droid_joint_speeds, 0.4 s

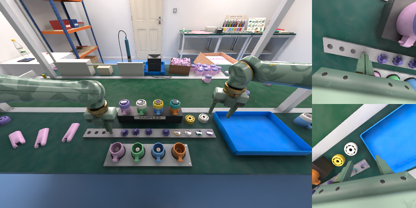R joints 129 50 -119 96 -104 92 -147, 568 -298 94, -1 0 -100, -34 -94 0, 66. L joints 126 44 -122 110 120 -80 84, 515 219 44, 0 0 -100, -1 -100 0, 1. Torso joints 167. Base. Head 0 42. Camera 232 0 454, 74 0 -67, 0 -100 0

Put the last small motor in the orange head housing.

[0.00, 0.00, 0.00, 0.00, 0.00, 0.00, 0.00, 0.40, 0.10, 0.01, 0.02, 0.02, 0.11, -0.08, 0.01, 1.00, 0.000, 0.000, 0.000, 0.000, 0.00, 0.00]
